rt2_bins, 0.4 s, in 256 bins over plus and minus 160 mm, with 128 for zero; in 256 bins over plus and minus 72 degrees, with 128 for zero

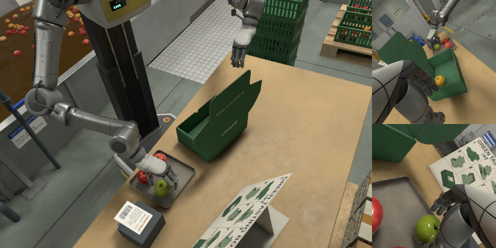R 623 -331 856, 17 -15 -97, 87 49 7, 69, tips 12 8 134, 25 93 135, 6 93 136, -11 94 131. L 504 251 1028, 2 -7 -100, -34 94 -7, 43, tips 14 -21 134, 25 -81 136, 6 -80 135, -12 -81 131. Base. Camera 1143 -580 1812, -52 41 -75, 69 72 -10

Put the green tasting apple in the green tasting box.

0 130 127 117 128 128 128 152 128 130 128 127 126 128 128 126 127 128 121 128 128 128 128 128 128 128 147 128 128 128 128 128 128 128 128 128 128 128 128 128 128 128
